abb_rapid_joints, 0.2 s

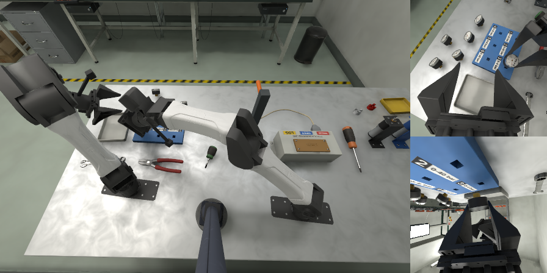R joints 72 58 42 31 94 -7, 281 313 67, 31 69 -65, -95 29 -14, 39. L joints -49 20 100 80 44 50, 345 406 132, 38 -66 -65, -92 -37 -16, 75. Camera -91 9 632, 54 7 -84, 13 -99 0
T_ROB_R: MoveAbsJ [71.8,58.2,42.2,30.5,94.4,-6.8], vmax, fine, tool0;
T_ROB_R: g_MoveTo 38.9;
T_ROB_L: MoveAbsJ [-49.1,20.5,100.2,80.2,44.2,49.7], vmax, fine, tool0;
T_ROB_L: g_MoveTo 74.7;

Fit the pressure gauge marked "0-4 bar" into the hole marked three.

T_ROB_R: MoveAbsJ [72.5,57.4,46.9,26.6,94.8,-7.3], vmax, fine, tool0;
T_ROB_R: g_MoveTo 28.9;
T_ROB_L: g_MoveTo 74.6;
